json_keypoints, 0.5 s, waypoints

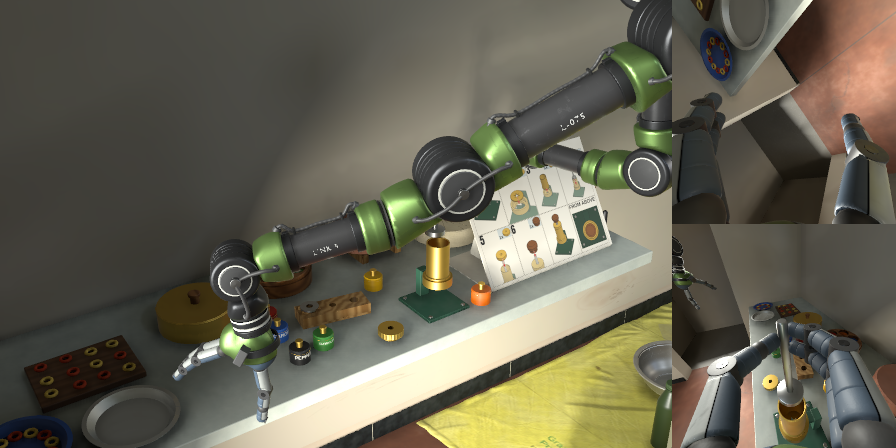R 482 -200 326, 85 51 -14, 52 -86 0, 6, tips 0 -12 145, 12 11 146, -12 11 146. L 732 484 239, 48 0 -88, -88 0 -48, 126, tips 0 75 145, 12 -74 147, -12 -74 147. Base. Camera 261 1439 1061, 24 -86 -45, -97 -25 -4
{"right": {"points": [380.8, -261.5, 342.6, 475.8, -189.0, 326.0, 489.1, -210.9, 326.0], "thumb": [0.0, -11.7, 144.5], "index": [11.5, 10.7, 146.2], "middle": [-11.5, 11.1, 146.1]}, "left": {"points": [675.1, 484.4, 345.0, 668.1, 484.0, 204.7, 796.6, 484.1, 274.3], "thumb": [0.0, 75.2, 145.4], "index": [11.5, -74.1, 146.5], "middle": [-11.5, -74.1, 146.5]}, "base": [0.0, 0.0, 0.000]}

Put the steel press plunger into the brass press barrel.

{"right": {"points": [375.8, -265.8, 276.7, 472.2, -195.8, 258.9, 482.5, -212.9, 258.9], "thumb": [0.0, 5.7, 136.3], "index": [11.5, -6.8, 137.5], "middle": [-11.5, -4.5, 139.1]}, "left": {"points": [674.7, 484.5, 345.1, 667.7, 484.1, 204.8, 796.2, 484.2, 274.5]}}
